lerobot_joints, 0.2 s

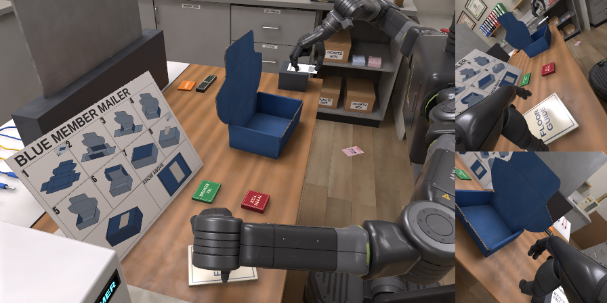R joints 103 69 -74 135 78 -82 54, 397 -216 158, 0 0 -100, 97 24 0, 52, tips 15 13 124, 23 80 125, 6 80 125, -10 41 66, -22 39 59. L joints 73 76 -60 61 126 -88 -82, 453 521 62, 5 -12 -99, -41 90 -13, 96, tips 15 12 123, 24 -106 124, 7 -107 126, -10 -40 66, -21 -39 60. Torso joints 225. Base. Camera 300 948 637, 25 -77 -59, -95 -31 0
{"right_j1.pos": 103.2, "right_j2.pos": 68.7, "right_j3.pos": -73.5, "right_j4.pos": 134.9, "right_j5.pos": 78.4, "right_j6.pos": -82.0, "right_j7.pos": 53.7, "right_grip.pos": 54, "right_thumb_x.pos": 15.1, "right_thumb_y.pos": 13.4, "right_thumb_z.pos": 124.2, "right_index_x.pos": 23.3, "right_index_y.pos": 80.1, "right_index_z.pos": 125.0, "right_middle_x.pos": 6.3, "right_middle_y.pos": 80.1, "right_middle_z.pos": 124.9, "right_ring_x.pos": -9.7, "right_ring_y.pos": 40.6, "right_ring_z.pos": 66.0, "right_little_x.pos": -21.6, "right_little_y.pos": 39.2, "right_little_z.pos": 59.1, "left_j1.pos": 73.1, "left_j2.pos": 76.4, "left_j3.pos": -59.7, "left_j4.pos": 61.1, "left_j5.pos": 125.8, "left_j6.pos": -88.1, "left_j7.pos": -81.8, "left_grip.pos": 100, "left_thumb_x.pos": 15.1, "left_thumb_y.pos": 12.3, "left_thumb_z.pos": 122.6, "left_index_x.pos": 23.9, "left_index_y.pos": -106.0, "left_index_z.pos": 124.2, "left_middle_x.pos": 6.7, "left_middle_y.pos": -106.6, "left_middle_z.pos": 125.6, "left_ring_x.pos": -9.8, "left_ring_y.pos": -39.9, "left_ring_z.pos": 65.8, "left_little_x.pos": -21.1, "left_little_y.pos": -39.3, "left_little_z.pos": 59.9, "t1.pos": 224.5, "forward.pos": 0.0, "left.pos": 0.0, "turn_left.pos": 0.0}

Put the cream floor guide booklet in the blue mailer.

{"right_j1.pos": 103.2, "right_j2.pos": 68.7, "right_j3.pos": -73.5, "right_j4.pos": 134.9, "right_j5.pos": 78.4, "right_j6.pos": -82.0, "right_j7.pos": 53.6, "right_grip.pos": 54, "right_thumb_x.pos": 15.0, "right_thumb_y.pos": 13.4, "right_thumb_z.pos": 124.2, "right_index_x.pos": 23.2, "right_index_y.pos": 79.6, "right_index_z.pos": 125.0, "right_middle_x.pos": 6.2, "right_middle_y.pos": 79.5, "right_middle_z.pos": 124.9, "right_ring_x.pos": -9.7, "right_ring_y.pos": 40.7, "right_ring_z.pos": 65.3, "right_little_x.pos": -21.4, "right_little_y.pos": 39.3, "right_little_z.pos": 59.1, "left_j1.pos": 69.1, "left_j2.pos": 76.0, "left_j3.pos": -60.1, "left_j4.pos": 61.2, "left_j5.pos": 127.2, "left_j6.pos": -84.7, "left_j7.pos": -84.4, "left_grip.pos": 100, "left_thumb_x.pos": 14.7, "left_thumb_y.pos": 11.6, "left_thumb_z.pos": 123.2, "left_index_x.pos": 23.9, "left_index_y.pos": -106.0, "left_index_z.pos": 124.3, "left_middle_x.pos": 6.7, "left_middle_y.pos": -106.8, "left_middle_z.pos": 125.6, "left_ring_x.pos": -9.9, "left_ring_y.pos": -39.8, "left_ring_z.pos": 65.7, "left_little_x.pos": -20.6, "left_little_y.pos": -38.8, "left_little_z.pos": 59.4, "t1.pos": 224.5, "forward.pos": -0.1, "left.pos": -0.1, "turn_left.pos": 0.0}
